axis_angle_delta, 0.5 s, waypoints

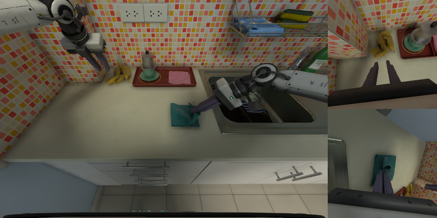R 483 -136 33, 6 68 -73, 6 73 68, 2. L 663 287 139, 43 2 -90, 5 -100 0, 30. Base. Head 0 49. Camera 148 0 428, 66 0 -75, 0 -100 0

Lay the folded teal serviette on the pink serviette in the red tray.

right position: 0.0 0.0 0.0; gripper: 1.8
base: 0.0 0.0 0.0
